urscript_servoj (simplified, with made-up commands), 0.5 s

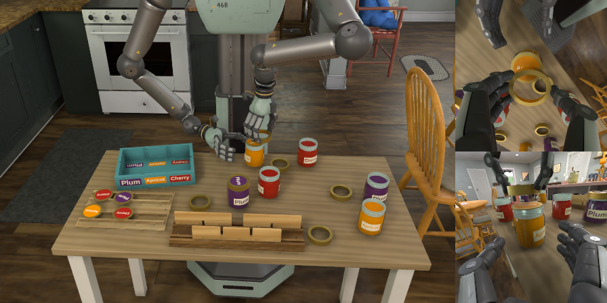R joints 8 33 -111 78 58 27 125, 211 3 848, 52 85 -8, 85 -53 -1, 90, tips 0 -55 145, 23 53 147, 0 53 147, -23 53 147. L joints 74 19 -118 130 -73 -35 155, 249 85 936, 2 -2 -100, -71 70 -3, 64, tips 0 39 145, 23 -36 146, 0 -43 147, -23 -36 147. Torso joints 912. Base. Camera 1536 79 1703, -83 -8 -55, -8 100 -2
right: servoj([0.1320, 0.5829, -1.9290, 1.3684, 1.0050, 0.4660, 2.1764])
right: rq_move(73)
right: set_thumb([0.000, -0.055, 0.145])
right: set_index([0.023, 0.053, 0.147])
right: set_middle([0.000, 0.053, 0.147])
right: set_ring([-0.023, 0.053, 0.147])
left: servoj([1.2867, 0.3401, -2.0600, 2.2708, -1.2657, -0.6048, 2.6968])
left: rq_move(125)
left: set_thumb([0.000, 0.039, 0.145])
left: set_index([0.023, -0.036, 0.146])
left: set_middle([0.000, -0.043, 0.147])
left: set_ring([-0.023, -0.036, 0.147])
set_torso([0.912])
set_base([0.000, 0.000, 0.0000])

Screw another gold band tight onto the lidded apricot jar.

right: servoj([0.1329, 0.5847, -1.9298, 1.3699, 1.0037, 0.4639, 2.1745])
right: rq_move(71)
left: servoj([1.2760, 0.2930, -2.0450, 2.2463, -1.2817, -0.5944, 2.7338])
left: rq_move(155)
left: set_thumb([0.000, 0.002, 0.133])
left: set_index([0.023, -0.015, 0.142])
left: set_middle([0.000, -0.018, 0.143])
left: set_ring([-0.023, -0.016, 0.143])
set_base([0.000, 0.000, 0.0001])
